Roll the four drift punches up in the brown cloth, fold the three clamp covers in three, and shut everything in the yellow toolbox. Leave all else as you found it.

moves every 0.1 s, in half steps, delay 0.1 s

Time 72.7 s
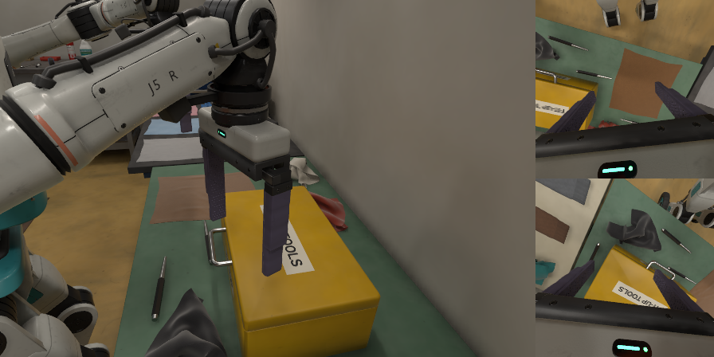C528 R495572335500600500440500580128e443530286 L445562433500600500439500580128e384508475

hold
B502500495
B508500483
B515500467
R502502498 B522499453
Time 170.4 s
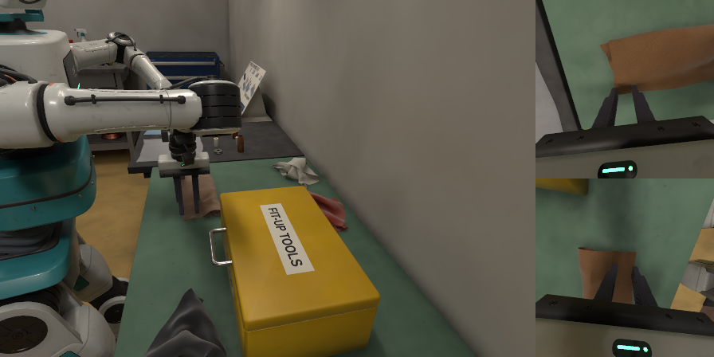C528 R447630436500600500403500475030e480536374 L428626485500600500528500404030e375529530

L500506500500504500500
L500508500
L502508500
L502510502
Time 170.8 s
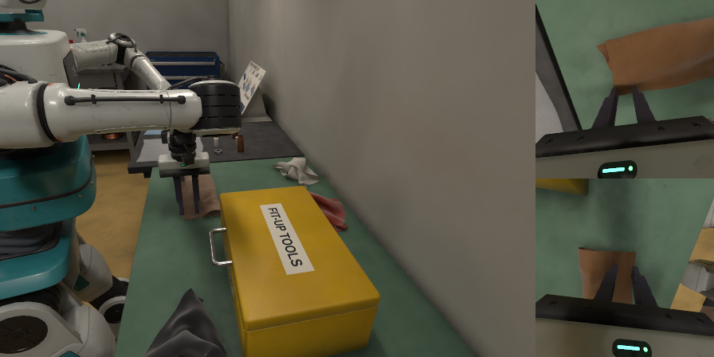C528 R447630436500600500403500475030e480536374 L428628485500600500525500403030e376530530

L500510502
L500508500
L500506500
hold
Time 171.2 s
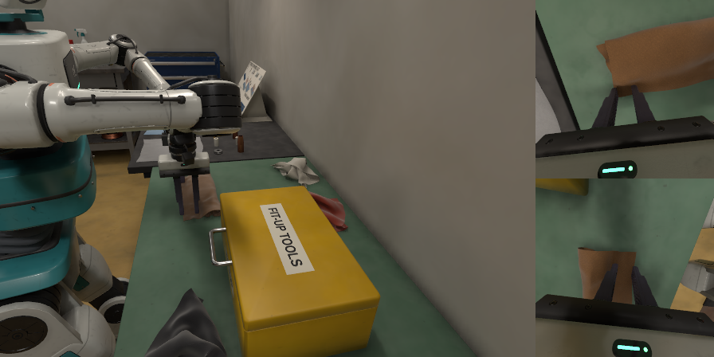C528 R447630436500600500403500475030e480536374 L428630486500600500525500403030e376531530

hold
hold
R500504500500500500496 L500504500500500500497
hold
hold
L500504500500500500496
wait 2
R500504500500500500496 L498504500500500502497
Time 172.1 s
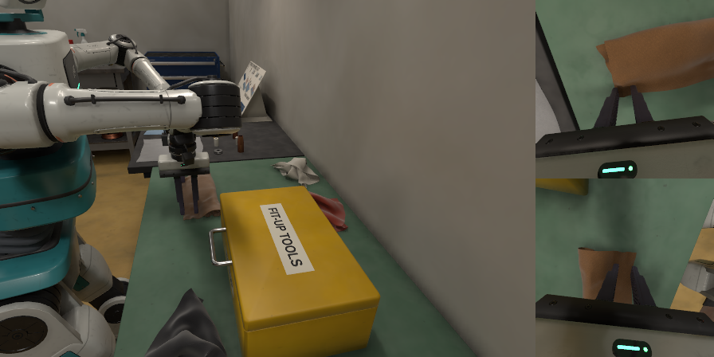C528 R447630436500600500403500475027e480536374 L428630485500600500525500403026e376531530

R502504500 L500504498
R504504501500500500497 L501504496500500500497
R506504501
R506504501500500500496 L499504496500500500496
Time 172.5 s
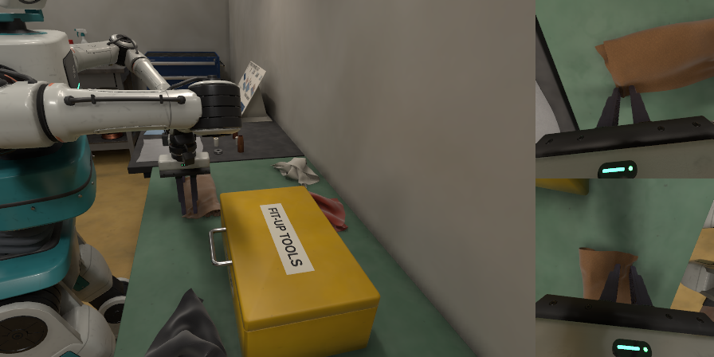C528 R447630436500600500403500474020e480536374 L428630485500600500525500403020e377531530

R506504501 L499504494
R506504501500500500496 L501504494500500502496
R506504501 L501504496
R506504501500500500494 L501504496500500500494
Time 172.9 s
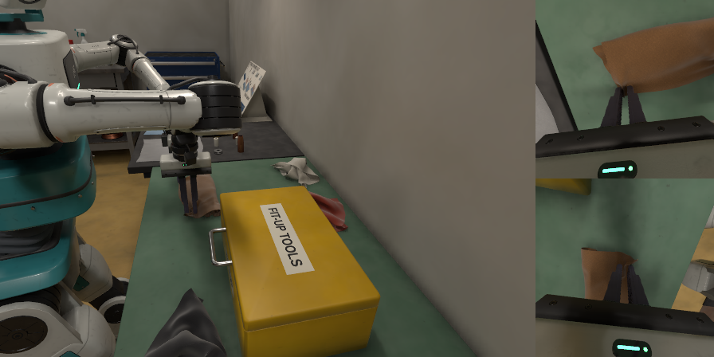C528 R448630437499600500403500474012e481536374 L428630484500600500525500403012e377531529

R506504501498500500494 L501504494500500500494
R506504501 L501504494
R508504501 L501504492
R508504499500500500495 L499504492
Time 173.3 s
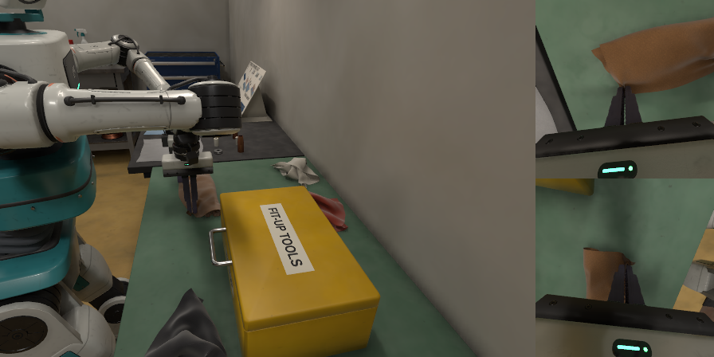C528 R449630437499600500403499474003e480536374 L429630483500600501525501403004e378531529

hold
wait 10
L500500500500500500500
hold
L500502500500500500495
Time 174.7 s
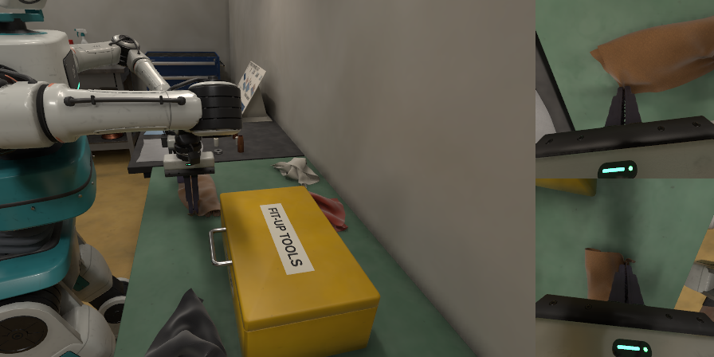C528 R450630437499600500403499474002e481536373 L429630482500600501525501403003e379531529

hold
L500500500500500500506
hold
hold
L502502500500500500497
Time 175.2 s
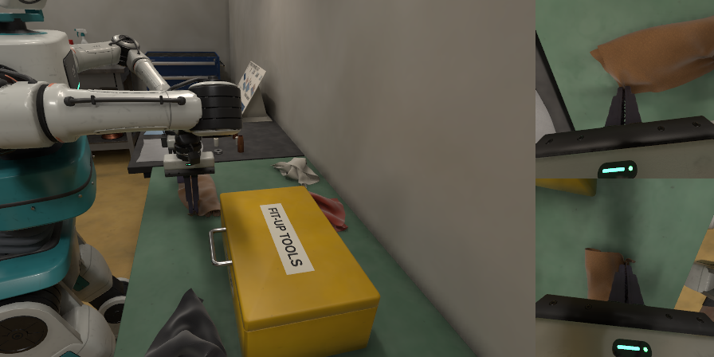C528 R450630437499600500403499474002e481536373 L429630482500600501525501403008e379531529

hold
hold
hold
L500500500500500500506
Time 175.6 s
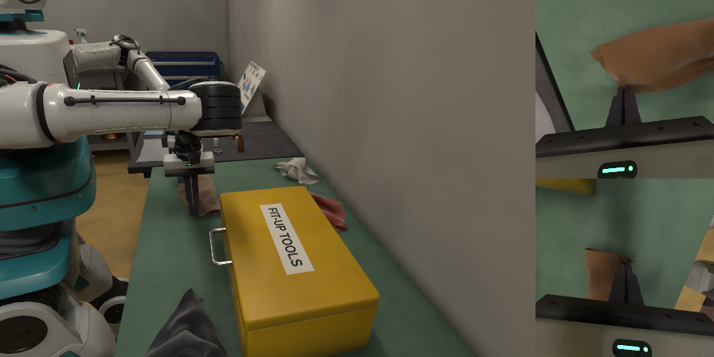C528 R450630437499600500403499474002e481536373 L429630482500600501525501403002e379531529

hold
hold
hold
hold
L500502502500500500495
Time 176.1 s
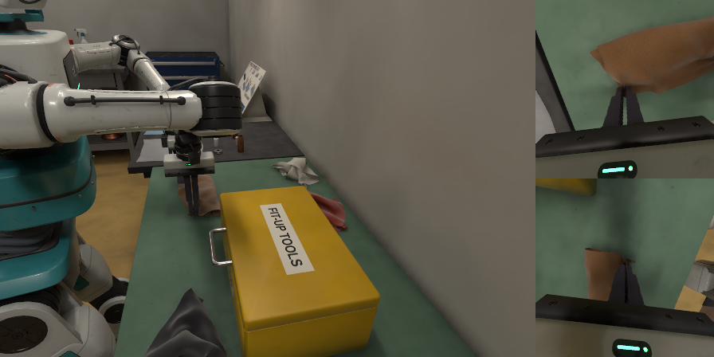C528 R450630437499600500403499474002e481536373 L429630482501600501525501403007e379531529

hold
hold
hold
hold
hold
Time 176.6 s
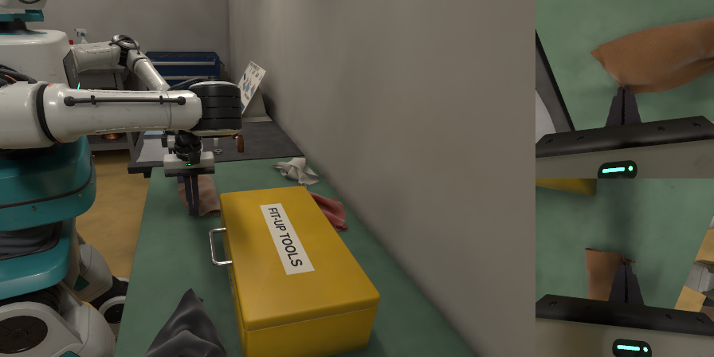C528 R450630437499600500403499474002e481536373 L429630482501600501525500403002e379531529

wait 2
R502502500 L500500500500500502500
R502498500500500498500
R502492500 L502494498
R500486500 L504484501
R502478500 L504476501
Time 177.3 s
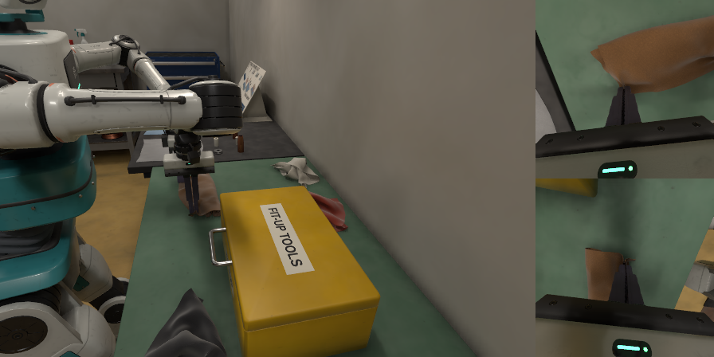C528 R450629437500600500403500474002e481536373 L429629482500600501525501403002e379531529

R502472500 L506472501
R504468501 L510464502
R508464501 L512456502
R510460502 L514454504
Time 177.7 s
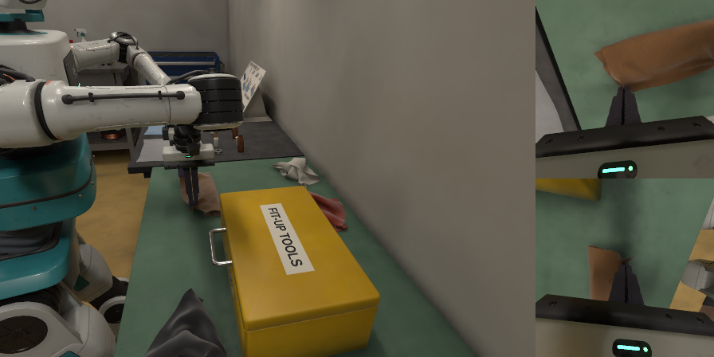C528 R451623437500600500403500474002e481533372 L431622483500600501525500403002e378528529

R510460504 L516454504
R514464504 L519458505
R517466505 L527462506
R523468506 L533466507e515480492
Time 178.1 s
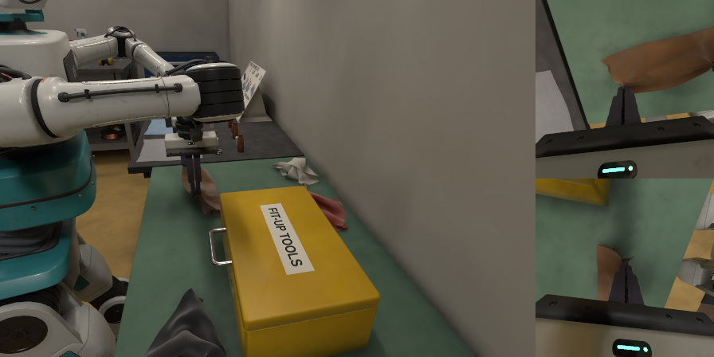C528 R453614438500600500403500474002e481529371 L434612484500600500525500403002e378524529

R525470506 L537468510e518480491
R525472506 L533470509
R523472506e499480496 L529472509
R517474505 L523474506
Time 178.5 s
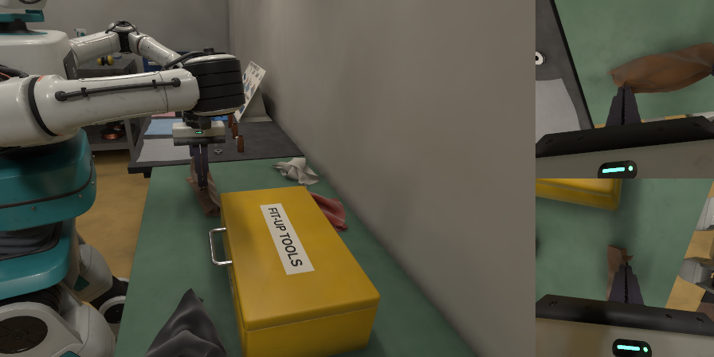C528 R458607439500600500403500474002e482526369 L442605485500600500525500403002e381520527

R514478504 L519476505
R510478504 L516478504
R510480502 L514478504
R508480501 L508478501
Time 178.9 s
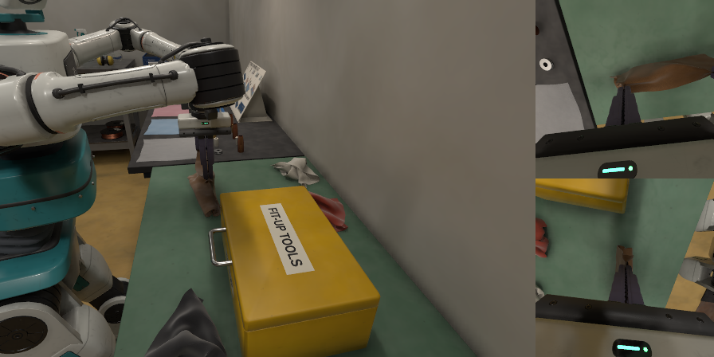C528 R462602440500600500403500474002e481522369 L446599487500600500525500403002e383518525

R504480501 L506480501
R500482500 L502482500
R498482500 L500482500
R498482500 L498482500
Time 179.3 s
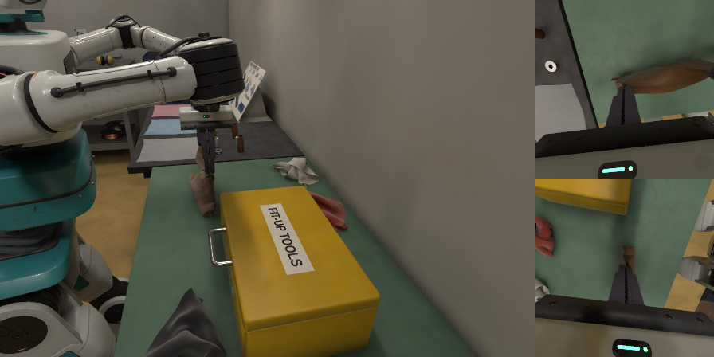C528 R463598440500600500403500474002e481520368 L448595487500600500525501403002e384517525

R498484500 L496484499
R496486499 L496486499
R494488499 L496488499
R494490499 L494490499
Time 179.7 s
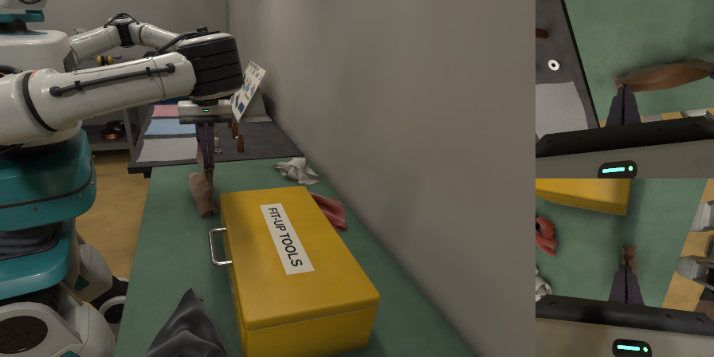C528 R462594440500600500403500474002e481519368 L447591487500600500525500403002e383515525

R496494499 L496492499
L498496500
hold
hold
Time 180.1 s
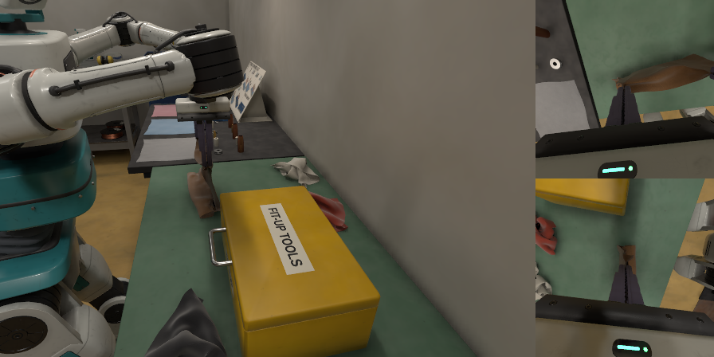C528 R461593440500600500403500474002e481518368 L446590487500600501525501403002e382515525

hold
R498496500 L498498500
R498494498 L498494500
R496492497 L496492499
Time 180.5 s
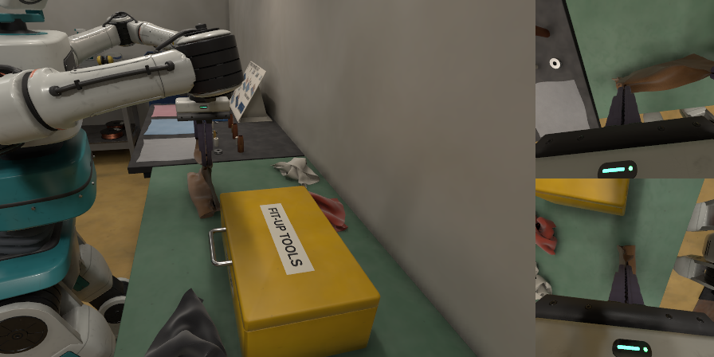C528 R461592440500600500403500474002e481518368 L446590487500600500525501403002e382515525

R496490499 L496490499
R496488499 L496488499
R494488499 L494488497
R492488499 L494486497
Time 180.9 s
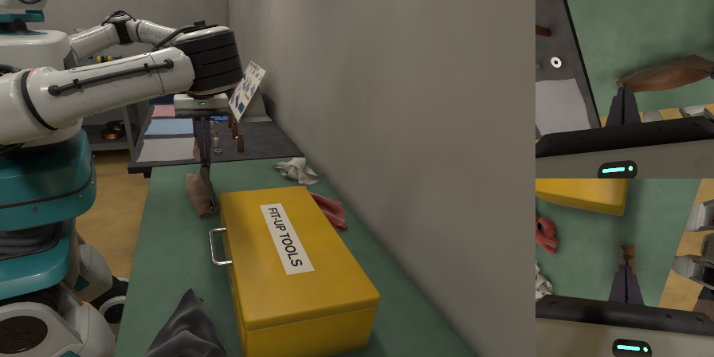C528 R460590440500600500403500474002e481517368 L445587486500600500525500403002e381514525

R492486499 L494486499
R494488499 L494488499
R496490497 L494490499
R496492497 L496492499
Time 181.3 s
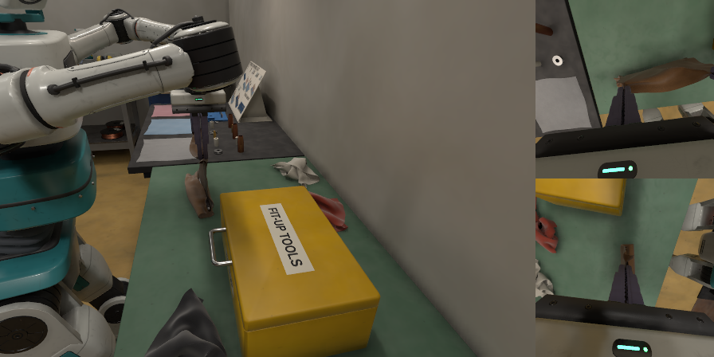C528 R459587439500600500403500474002e480516368 L444585486500600500525500403002e380513525

R498494500 L498494500
R508498501 L506498503
R517504505e500498498 L517502505
R527510506 L527508506
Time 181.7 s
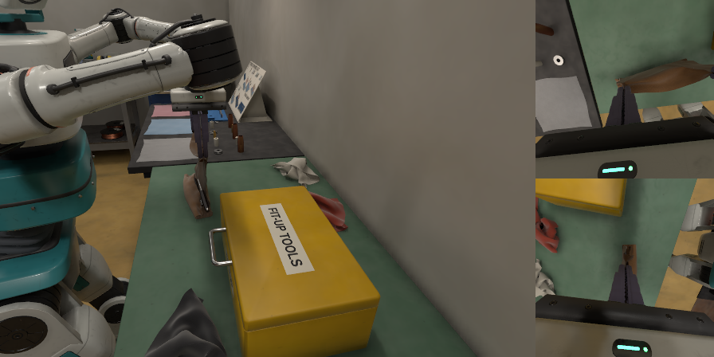C528 R460587439500600500403500474002e480515367 L444584486500600500525500403002e380513525

R535512509 L535512509
R541514510 L539516510e526500488
R543516511 L543518511
R543520511 L545518511
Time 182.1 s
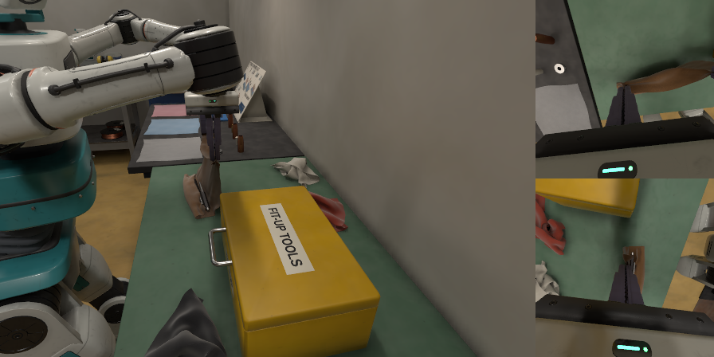C528 R468589442500600500403500474002e481517368 L452587488499600500525501403002e386513523

R543524511 L543522513
R543526511 L543526513
R541528510 L543530511
R541530510e499510508 L545532511
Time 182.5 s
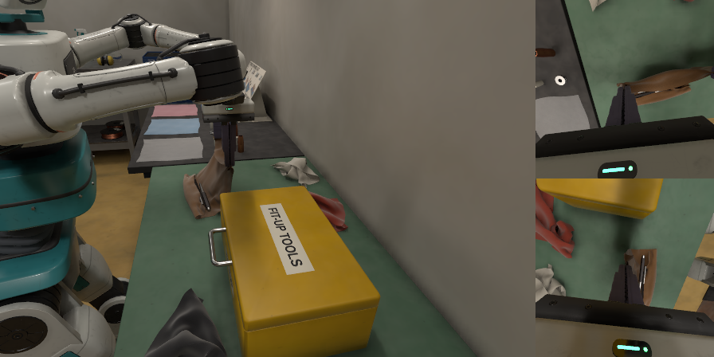C528 R477595444500600499403499474002e481521369 L462592491499600500525500403002e393516520

R541534510e499512508 L543534511
R539534510 L541536510
R535536511 L539536510
R533534509 L537536510
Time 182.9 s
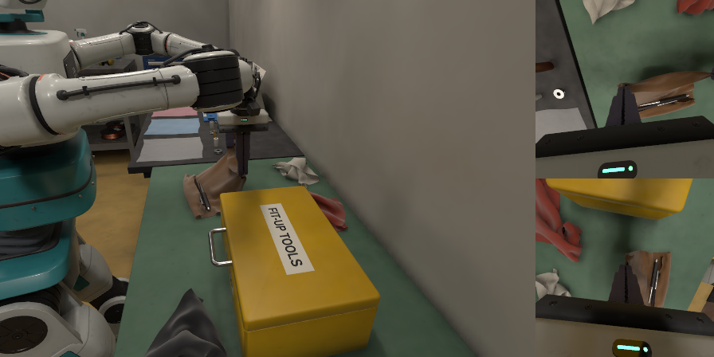C528 R486602446500600500403500474002e481525372 L471600493499600500525500403002e400521516

R531532507 L535534509
R529532507 L535532509
R529532509 L533532509
R527530508 L531534509
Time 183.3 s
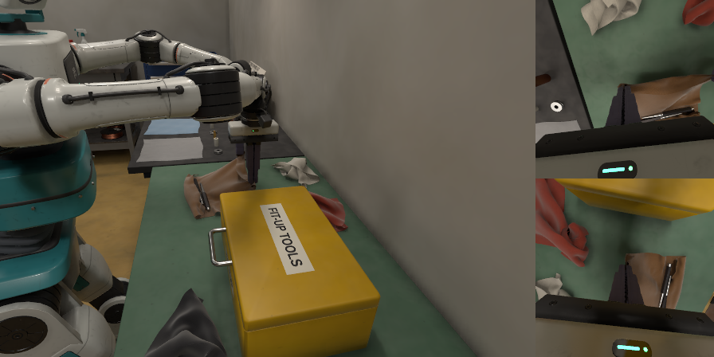C528 R493610448500600500403500474002e480530375 L479608495499600500525500403002e407526512

R523528508 L529532509
R521528505 L527530506
R519524505 L523526506
R514520504 L517520505
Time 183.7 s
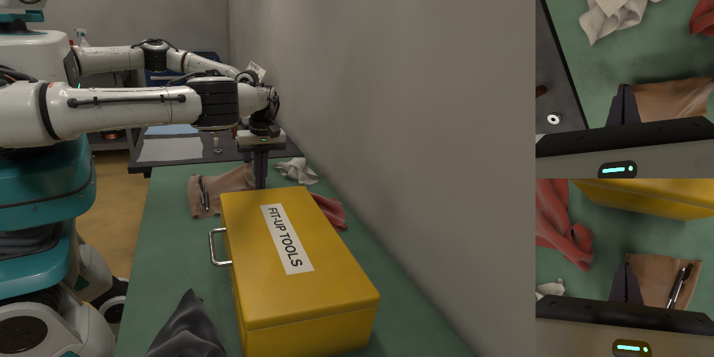C528 R498616449500600500403500474002e479535378 L485615497499600500525500403002e412532506

R508512503 L512514504
R504506501
hold
hold
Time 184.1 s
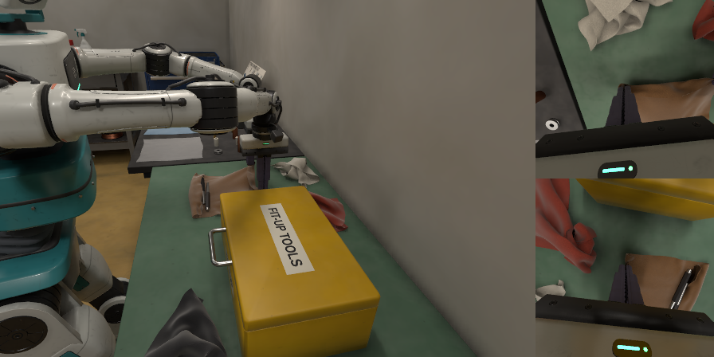C528 R500619450500600500403500474002e478537379 L487618497500600500525500403002e414534504

hold
hold
R496488499 L496488499
R492476497 L492476499
R488462496 L486462496
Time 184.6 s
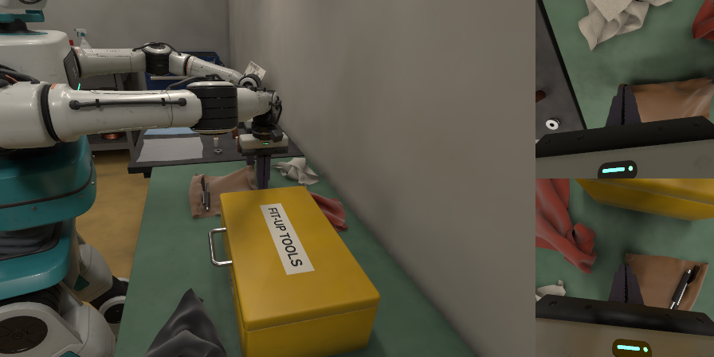C528 R499618450500600500403500474002e479536379 L487617497500600501525501403002e414533505

R483452495 L481452493
R477446494e504462486 L475444494
R473446494e502458484 L469444493
R469450491 L467448491
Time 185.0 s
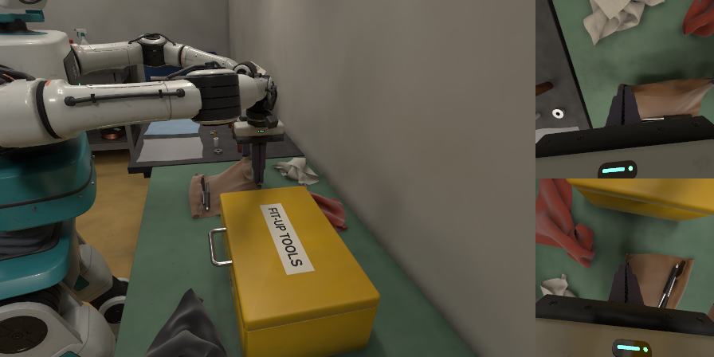C528 R495608449500600500403500474002e480530376 L483606496500600501525501403002e409527509

R467456491 L465454491e471464520
R465460491 L461458490
R461464490 L457462489
R457466489 L453464489
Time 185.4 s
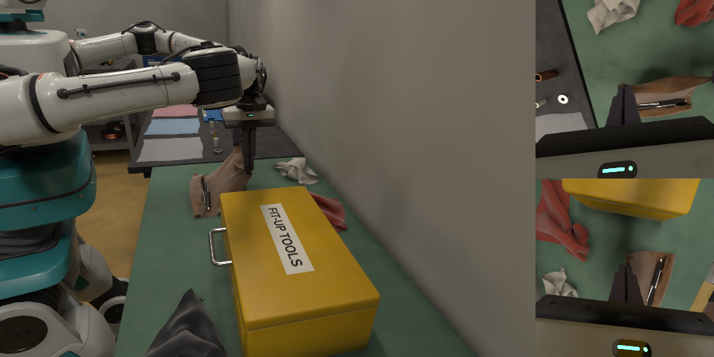C528 R488598447500600500403500474002e480523372 L475596494500600501525501403002e403519514

R451468488 L449466488
R448470486 L446468485
R448472486 L442468485
R446474485 L442472485
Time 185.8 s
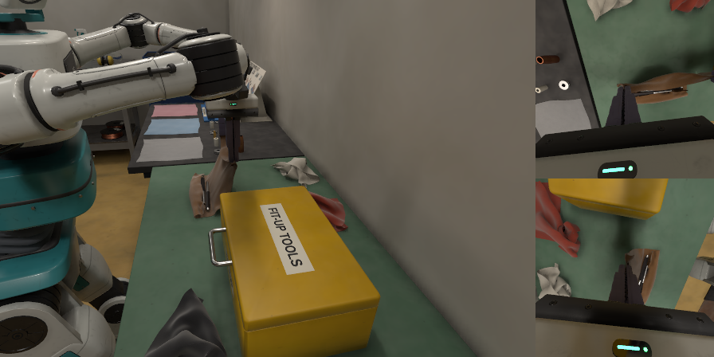C528 R477590444501600500403501474002e481519369 L464588491501600501525501403002e394515519

R446478485e497478493 L442478485
R446484485 L444482485
R447490488 L446488485
R449496488 L447496488
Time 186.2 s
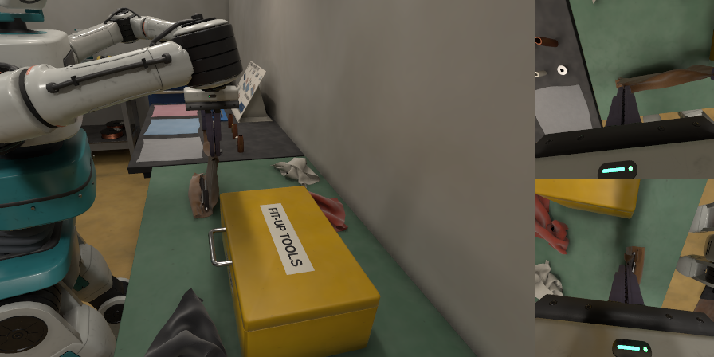C528 R465586441501600500403501474002e480515367 L451583488501600501525501403002e385512523

R452500486 L449502488
R450508486 L450508486
R449514488 L450514486
R449518488e496496510 L451520488e468502509
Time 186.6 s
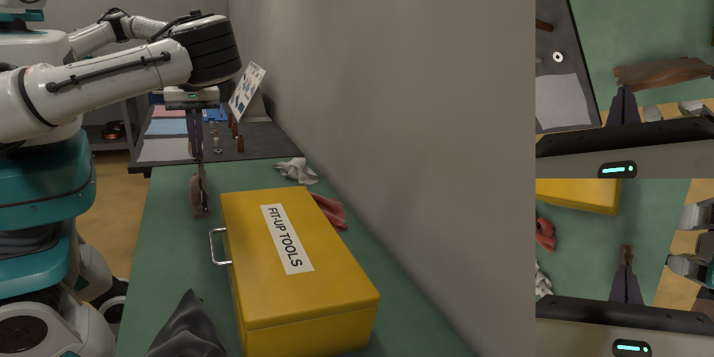C528 R454586438500600500403500474002e480514367 L439583485500600501525501403002e377513526

R449522488 L451524488
R452526486 L453526487
R455528487 L455530489
R457530489 L457532489
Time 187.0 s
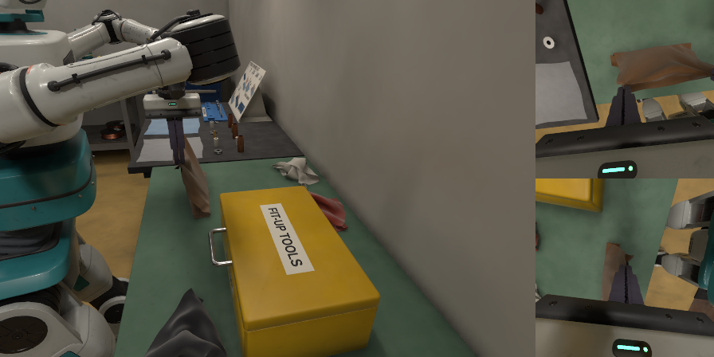C528 R443591435500600500403500474002e479514370 L428588482500600501525501403002e370514529

R461530490 L461534490
R467532491 L467534491
R471534491 L473536492
R473538494 L477540494
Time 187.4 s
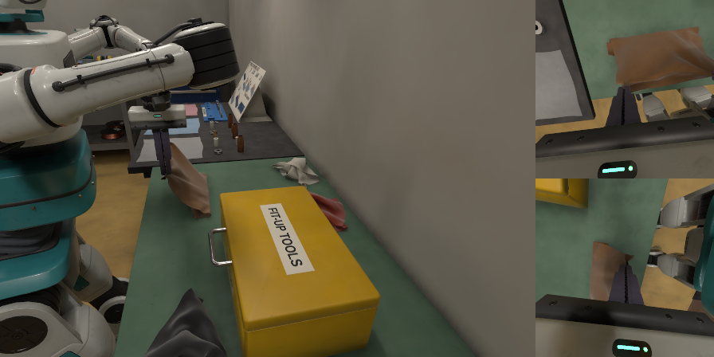C528 R434598433500600500403500474002e479517374 L420596480500600501525501403002e366518530

R477544494e495514519 L477546494
R479548495 L479550495
R481550495 L481552495
R483550495 L484552496e502518502
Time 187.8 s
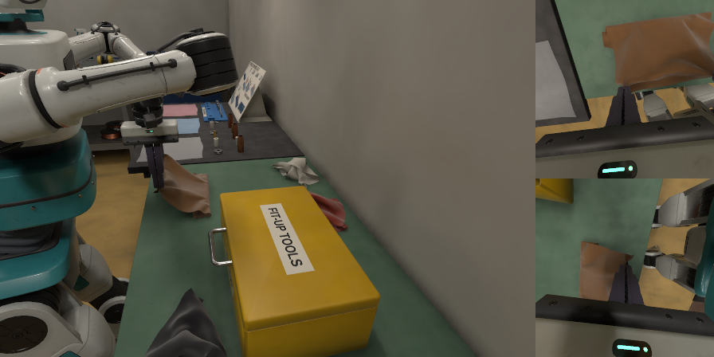C528 R429607432500600500403500474002e478520378 L414606478500600501525501403002e364523532

R486546498 L488548498e502518502
R490540496 L492542499e506516501
R494534497 L494538499
R496528499 L496530499
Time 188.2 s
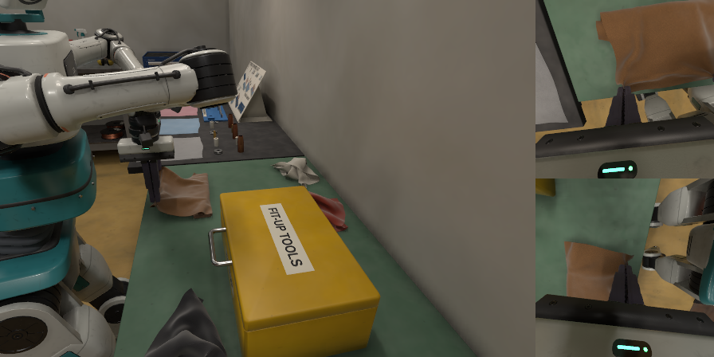C528 R426618431500600500403500474002e477526381 L412617478500600500525501403002e365527532

R496522499 L498524500
R498514500 L498516500
R500510500 L500510500
R500506500 L500506500
